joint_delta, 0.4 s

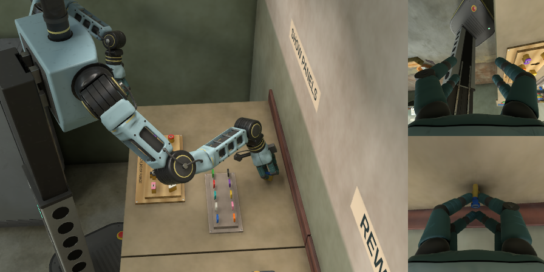R joints 25 35 -29 77 -159 70 143, 565 -371 45, 35 -24 -91, 56 83 0, 3, tips 19 -11 129, 19 9 129, -19 5 128, -19 -6 128. L joints 61 78 -97 136 -94 65 9, 230 188 134, -30 -31 -90, 72 -70 0, 64, tips 18 40 131, 19 -40 131, -19 -40 131, -19 40 131. Torso joints 851. Base. Camera -209 -1192 1255, 38 62 -68, 85 -53 -1

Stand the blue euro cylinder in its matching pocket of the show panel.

R459585498617619468308497t500515493i500478487m500480488r500519489 L500500500500500500500501t500500500i500500500m500500500r500500500 B500500500
